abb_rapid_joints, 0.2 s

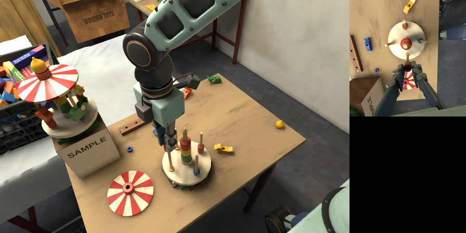R joints -22 19 7 113 -3 48 -69, 409 205 193, 0 0 -100, -98 -18 0, 20. Torso joints 356. Base. Camera 105 330 656, 59 -31 -75, -53 -85 -7
MoveAbsJ [-22.2,18.8,7.1,113.2,-2.9,48.1,-69.4], vmax, fine, tool0;
g_MoveTo 19.7;
Set_torso [356.0];
Set_base [0.0,0.0,0.0];

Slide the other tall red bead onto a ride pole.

MoveAbsJ [-22.3,20.0,7.0,113.9,-3.2,46.2,-69.2], vmax, fine, tool0;
g_MoveTo 10.1;
